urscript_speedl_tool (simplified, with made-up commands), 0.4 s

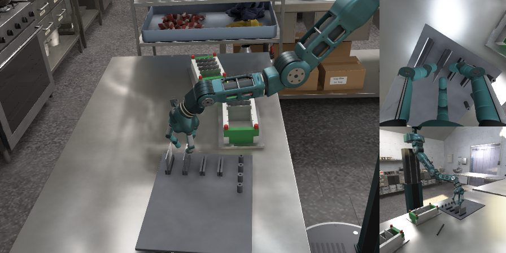R -70 845 1161, -3 98 18, 99 6 -12, 30, tips 0 -23 153, 20 12 152, -20 12 153. Base. Camera 953, -4 55 83, 100 6 0

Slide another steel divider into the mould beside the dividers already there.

speedl(in_tool([-0.010, 0.007, 0.064, 0.00, 0.00, 0.00]), a=5)
rq_move(204)
set_thumb([0.000, 0.000, 0.000])
set_index([0.000, 0.000, 0.000])
set_middle([0.000, 0.000, 0.000])
set_base([0.000, 0.000, 0.000])
